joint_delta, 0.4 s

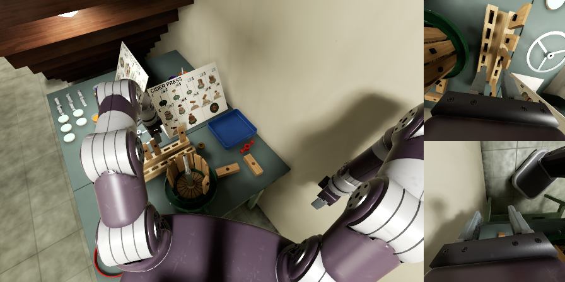R joints 29 34 29 109 1 8 -81, 339 -341 216, 0 0 -100, -78 63 0, 60. L joints 23 49 32 61 1 38 -66, 498 368 205, -1 -1 -100, 68 74 -2, 34. Torso joints 887. Base. Camera 14 14 971, 55 11 -83, 19 -98 0

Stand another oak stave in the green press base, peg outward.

R500500500500498500502500 L526553472448494519444500 B500500500
